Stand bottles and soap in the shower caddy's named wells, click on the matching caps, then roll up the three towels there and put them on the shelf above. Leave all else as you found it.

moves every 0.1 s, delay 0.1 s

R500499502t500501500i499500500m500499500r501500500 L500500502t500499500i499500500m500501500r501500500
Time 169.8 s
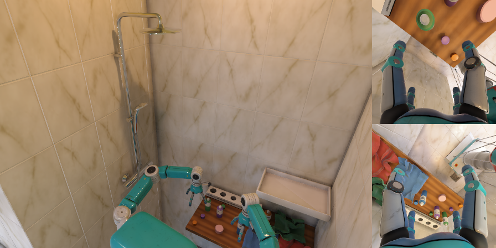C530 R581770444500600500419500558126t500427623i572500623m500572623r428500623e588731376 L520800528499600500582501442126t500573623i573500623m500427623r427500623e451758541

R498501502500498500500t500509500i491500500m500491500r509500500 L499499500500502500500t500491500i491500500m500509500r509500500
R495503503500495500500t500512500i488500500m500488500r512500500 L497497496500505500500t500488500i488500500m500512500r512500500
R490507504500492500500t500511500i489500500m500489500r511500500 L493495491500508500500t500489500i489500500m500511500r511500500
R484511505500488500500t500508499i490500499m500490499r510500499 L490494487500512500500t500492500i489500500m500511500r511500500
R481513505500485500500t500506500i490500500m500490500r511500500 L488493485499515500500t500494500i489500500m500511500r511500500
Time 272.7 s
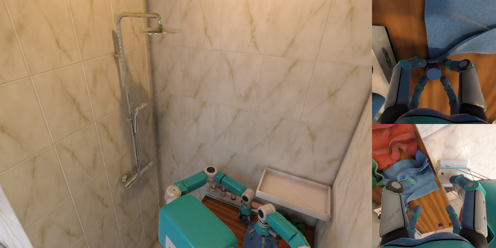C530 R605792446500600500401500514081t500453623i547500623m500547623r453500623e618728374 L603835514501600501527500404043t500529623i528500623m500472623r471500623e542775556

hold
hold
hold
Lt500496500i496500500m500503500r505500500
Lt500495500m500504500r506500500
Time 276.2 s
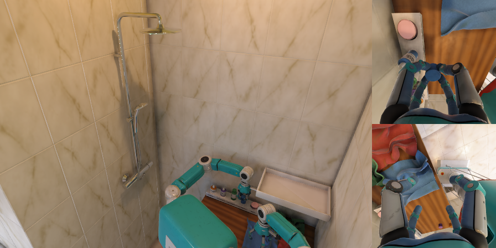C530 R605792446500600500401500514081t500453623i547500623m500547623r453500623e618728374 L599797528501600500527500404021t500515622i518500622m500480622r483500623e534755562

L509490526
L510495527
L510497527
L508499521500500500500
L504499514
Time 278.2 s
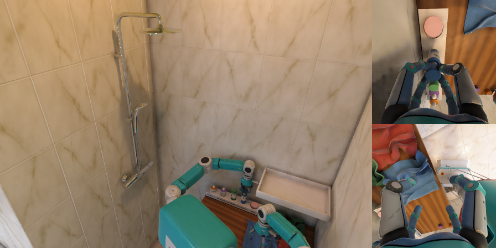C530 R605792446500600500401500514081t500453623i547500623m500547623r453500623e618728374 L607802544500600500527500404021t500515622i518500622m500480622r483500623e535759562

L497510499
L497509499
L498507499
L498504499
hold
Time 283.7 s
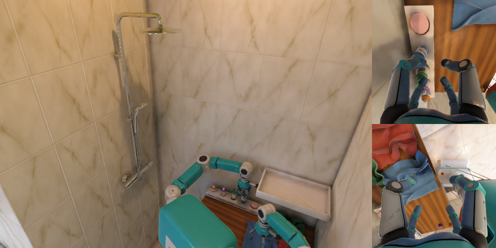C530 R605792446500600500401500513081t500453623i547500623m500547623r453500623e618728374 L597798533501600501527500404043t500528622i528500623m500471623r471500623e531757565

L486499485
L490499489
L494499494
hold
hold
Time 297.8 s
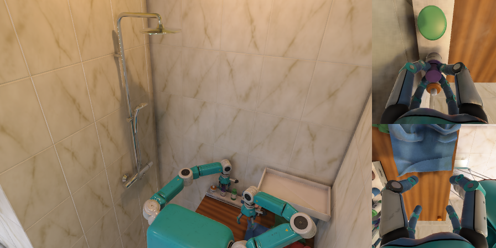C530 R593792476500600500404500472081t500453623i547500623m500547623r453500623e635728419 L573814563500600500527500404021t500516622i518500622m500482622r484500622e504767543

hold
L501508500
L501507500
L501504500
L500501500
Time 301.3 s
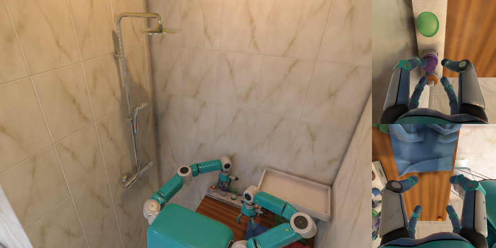C530 R594792477500600500404500472081t500453623i547500623m500547623r453500623e635728419 L570806559500600500527500404043t500528623i528500623m500471623r471500623e498762546

L484498479
L487498483
L490499488
L494499493
hold
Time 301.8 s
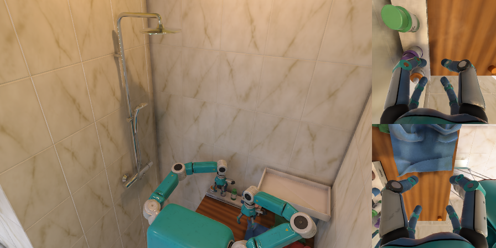C530 R594792477500600500404500472081t500453623i547500623m500547623r453500623e635728419 L563806550500600500527500404043t500528623i528500623m500471623r471500623e491762551

hold
hold
L495500494
L488502488
L480503480
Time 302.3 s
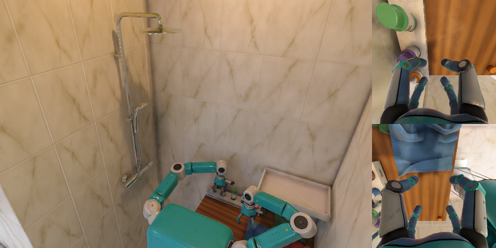C530 R594792477500600500404500472081t500453623i547500623m500547623r453500623e635728419 L561806549500600500527500404043t500528623i528500623m500471623r471500623e489762552

L474504475
L471505472
L470506471
L470506471
L471506471
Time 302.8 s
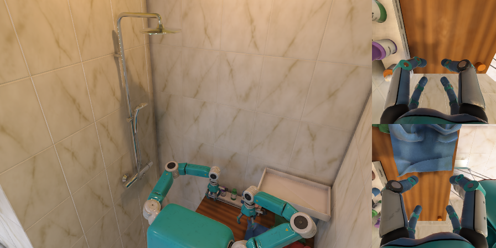C530 R594792477500600500404500472081t500453623i547500623m500547623r453500623e635728419 L547809535500600501527501404043t500528623i528500623m500471623r471500623e478763557

L471505471
L471505471
L471506472
L471506472
L471507471499500500500
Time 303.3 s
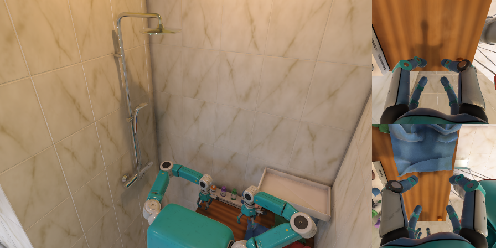C530 R594792477500600500404500472081t500453623i547500623m500547623r453500623e635728419 L530814519500600501527501404043t500528623i528500623m500471623r471500623e471764560

L472509472e492500502
L476517476
L482524479
L488524485
L493517491
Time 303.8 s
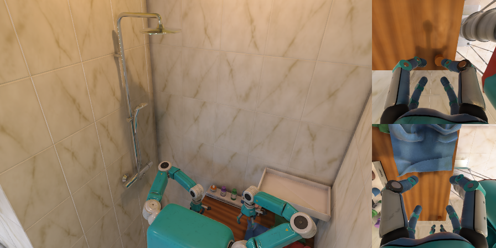C530 R594792477500600500404500472081t500453623i547500623m500547623r453500623e635728419 L519822507500600500527500404043t500528623i528500623m500471623r471500623e470768560

L497508496
L499502498
hold
hold
L500501500
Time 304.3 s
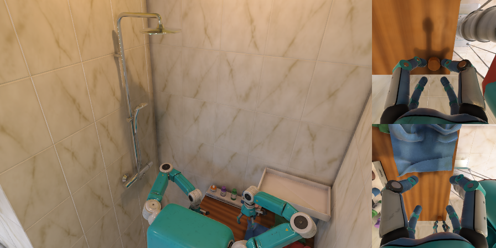C530 R594792477500600500404500472081t500453623i547500623m500547623r453500623e635728419 L517826506500600500527500404043t500528623i528500623m500471623r471500623e470770560

L500505500
L499510499
L499513499
L499514499
L499513499
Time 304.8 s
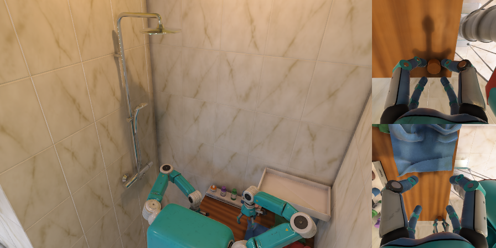C530 R594792477500600500404500472081t500453623i547500623m500547623r453500623e635728419 L517831506500600500527500404043t500528623i528500623m500471623r471500623e470774561

L499510499
L500506500
L500503500
hold
hold
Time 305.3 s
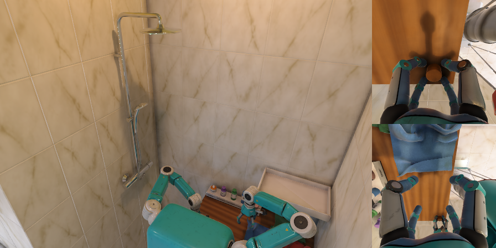C530 R594792477500600500404500472081t500453623i547500623m500547623r453500623e635728419 L517836506500600500527500404043t500528623i528500623m500471623r471500623e470777561

hold
Lt500495499i496500500m500504500r504500500
Lt500495499
Lt500495500i496500500m500504500r504500500
Lt500496500i496500500m500504500r504500500
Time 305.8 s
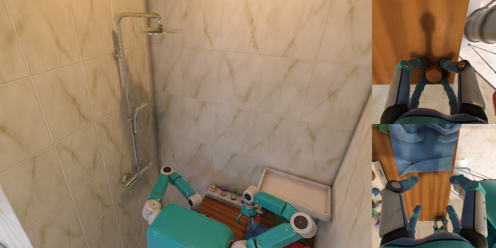C530 R594792477500600500404500472081t500453623i547500623m500547623r453500623e635728419 L517836506500600500527500404036t500524623i525500623m500474623r474500623e470777561

Lt500496500i496500500m500504500r504500500
Lt500496500i496500500m500504500r504500500
Lt500496500i496500500m500504500r504500500
Lt500496500i496500500m500504500r504500500
Lt500499500i496500500m500502500r505500500
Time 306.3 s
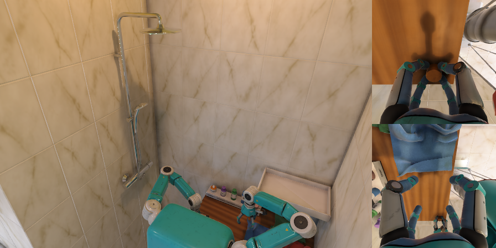C530 R594792477500600500404500472081t500453623i547500623m500547623r453500623e635728419 L517836506500600500527500404026t500518623i520500623m500479623r479500623e470777561

Lt500501500i496500500m500499500r501500500
Lt500493497i492500496m500510496r509500496
Lt500481490i476500485m500526485r525500485
Lt500473482i464500472m500537473r537500472
Lt500472480i463500470m500538470r538500469
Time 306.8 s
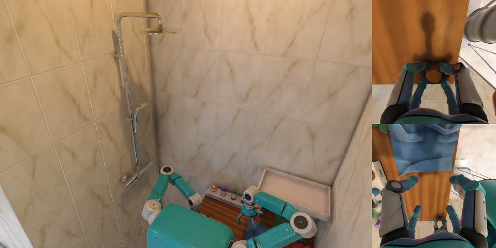C530 R594792477500600500404500472081t500453623i547500623m500547623r453500623e635728419 L517836506500600500527500404022t500516623i517500622m500481622r482500622e470777561

hold
Li464500471
Lr537500470
hold
hold
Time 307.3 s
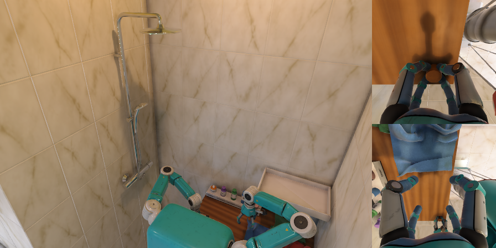C530 R594792477500600500404500472081t500453623i547500623m500547623r453500623e635728419 L517836506500600500527500404021t500516622i516500622m500481622r482500622e470777561

L500491501
L501481503
L503470506
L506464510
L511466518
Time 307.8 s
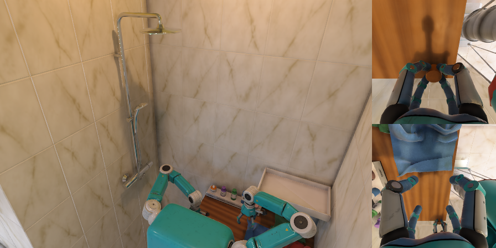C530 R594792477500600500404500472081t500453623i547500623m500547623r453500623e635728419 L518827508500600500527500404021t500516622i516500622m500481622r482500622e468770561

L515473526
L517479531
L519483533
L520485534
L520485534
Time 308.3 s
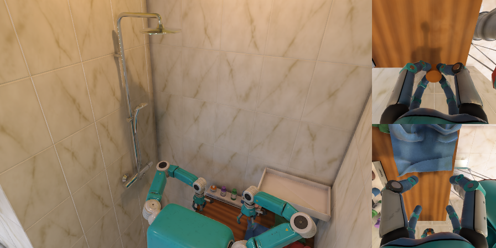C530 R594792477500600500404500472081t500453623i547500623m500547623r453500623e635728419 L527815523500600499527499404021t500516622i516500622m500481622r482500622e466765561

L519485534e504493498
L519485533e507491497
L520485533
L520485534
L519487535
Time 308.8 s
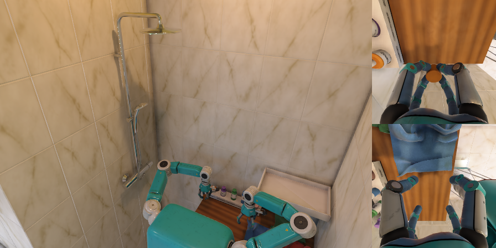C530 R594792477500600500404500472081t500453623i547500623m500547623r453500623e635728419 L539807542500600499527499404021t500516622i516500622m500481622r482500622e470762559

L520489535
L520492535
L520495536501500500500
L520498536
L519499535
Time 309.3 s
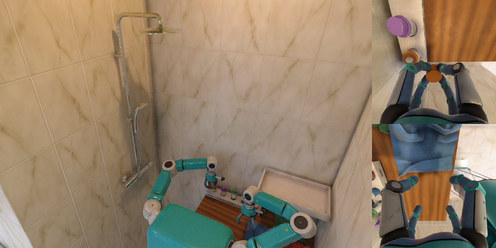C530 R594792477500600500404500472081t500453623i547500623m500547623r453500623e635728419 L550803562500600499527499404021t500516622i516500622m500481622r482500622e480761556

L515500528
L510499519
L504499509
hold
hold
